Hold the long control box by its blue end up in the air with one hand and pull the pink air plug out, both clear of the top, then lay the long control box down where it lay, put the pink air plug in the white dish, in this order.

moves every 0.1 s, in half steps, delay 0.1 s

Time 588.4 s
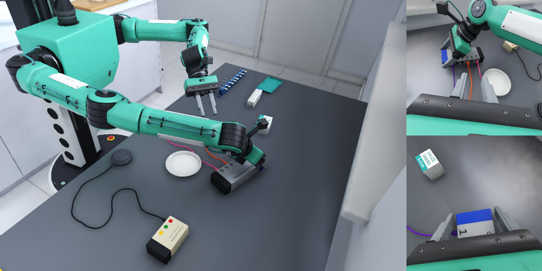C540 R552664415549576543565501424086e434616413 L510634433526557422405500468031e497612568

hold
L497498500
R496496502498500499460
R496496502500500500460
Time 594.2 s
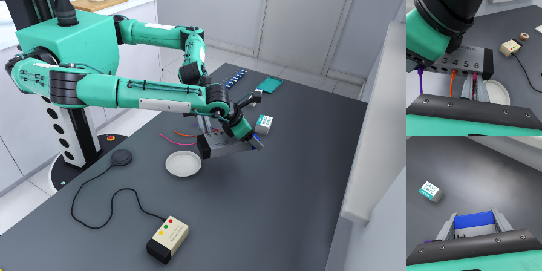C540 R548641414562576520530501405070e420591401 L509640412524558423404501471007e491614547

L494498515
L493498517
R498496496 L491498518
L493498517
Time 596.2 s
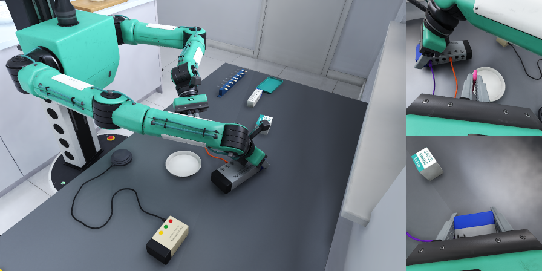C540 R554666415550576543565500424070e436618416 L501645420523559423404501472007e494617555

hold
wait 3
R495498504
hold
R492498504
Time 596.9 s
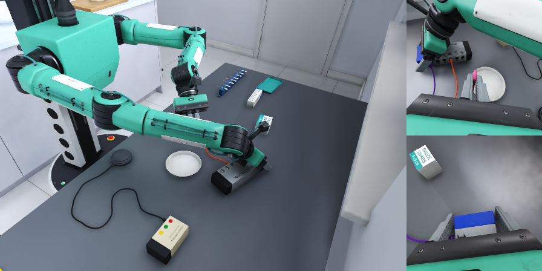C540 R554666416550576542565500424088e436619416 L501645420523559423404501472007e494617555

hold
hold
L499498502
hold
R493494502 L497500500
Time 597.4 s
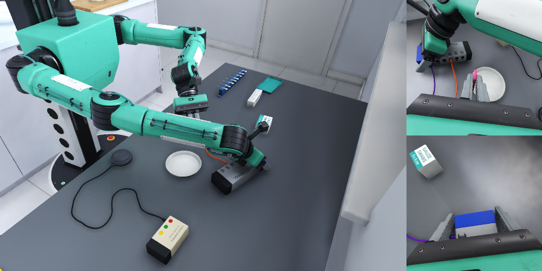C540 R553667416550576542565500424088e435618415 L501645420523559423404501472007e494617555

R487478498e498486496 L490502493507504500500e499504494
R482460491e489472484 L483506483518506503500e487480461
R475442487 L475512474526508505500
R470436483 L469514467531510505500
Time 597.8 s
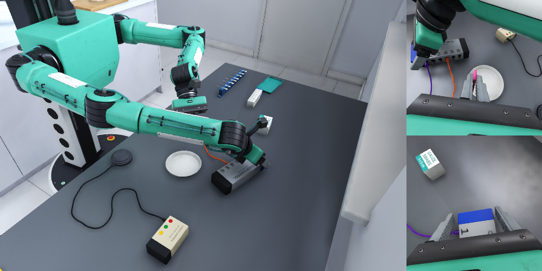C540 R551661414550576542565500424088e433614411 L499646417520566428403501475007e493615551

R469430485 L469514467534510508500
R467428488 L470516470531510508500
R464426488 L472528477525508506500
R464426491e475462479 L479544482519506504500
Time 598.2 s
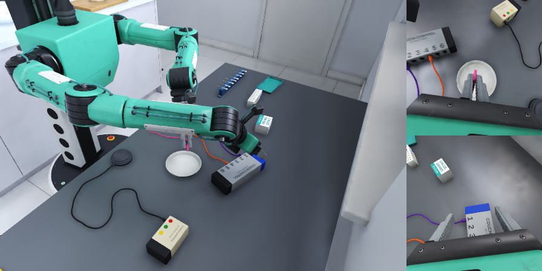C540 R546648411550576542565500424088e425605403 L493650410511581442402501482007e485611535

R471440496e479466487 L489554492510504503500
R480458497e491478496 L497556500504502501500
R490478500 L502546504
L499530502500500500517
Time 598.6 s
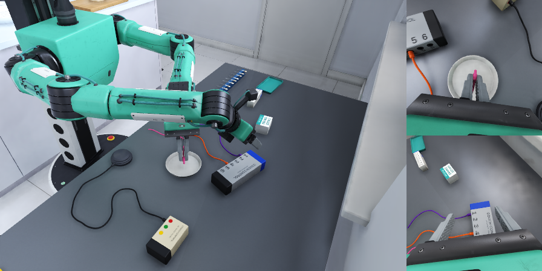C540 R539635408550576542565500424088e419597398 L491663407507587451401500486007e481616528

L498514503
hold
hold
R498498503 L499496502
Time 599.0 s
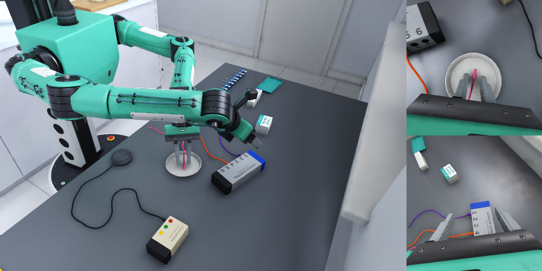C540 R539634408550576542565500424088e419597398 L491666407507587451401500486024e481618528

hold
L499498502
hold
hold
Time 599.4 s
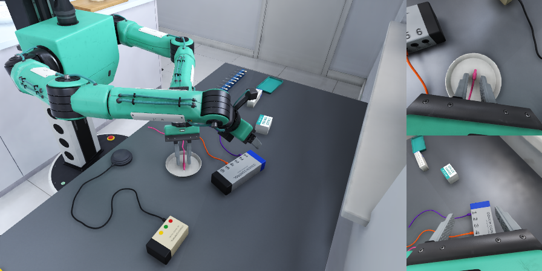C540 R539635408550576542565500424088e419597398 L491666407507587451401500486024e481618528

hold
hold
R500496503
hold
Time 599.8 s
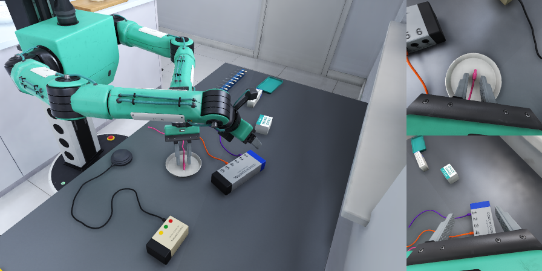C540 R539635408550576542565500424088e419597398 L491666407507587451401500486024e481618528

hold
hold
Re508506506 L498476506e502486501
L497454510e502474504
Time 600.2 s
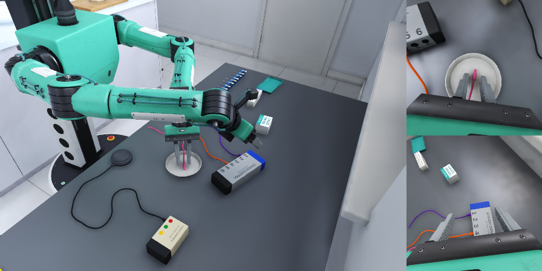C540 R540634408550576542565500424088e419597398 L490666407507587451401500486024e481618528

L499436514e503466510
L498424516
L495420516
L497424515
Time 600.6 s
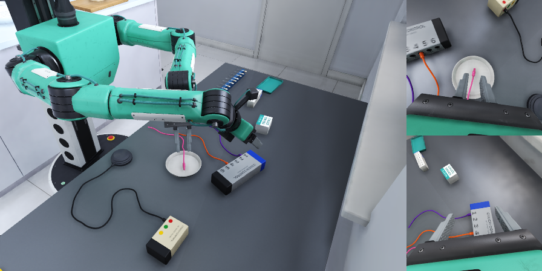C540 R540634408550576542565500424088e419597398 L490651410507587450401500486024e482610530

L499438512500498500500
L498456509
L498478506
L499492504
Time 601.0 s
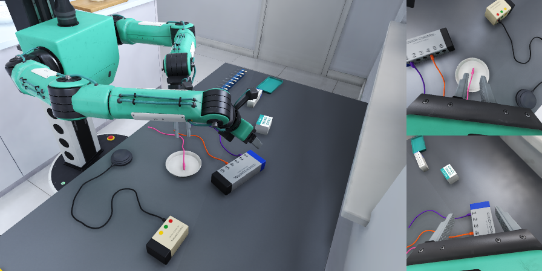C540 R539634408550576542565500424088e419597398 L490639412508587451401500485024e482604531

hold
hold
hold
hold
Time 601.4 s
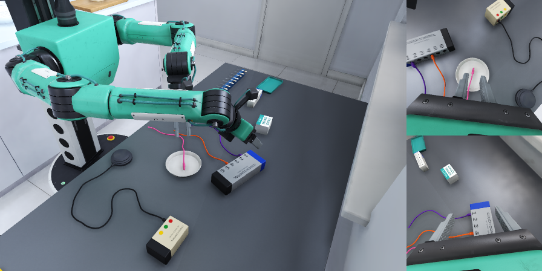C540 R540634408550576542565500424088e419597398 L490639412508587451401500485024e482604531

hold
hold
hold
hold
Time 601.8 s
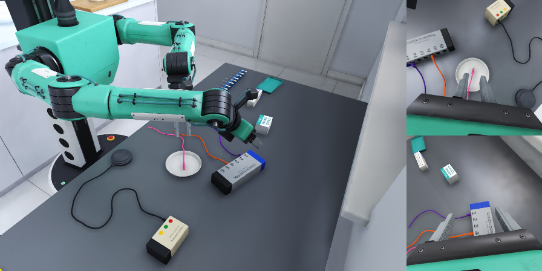C540 R540634408550576542565500424088e419597398 L490639412508587451401500485024e482604531

done
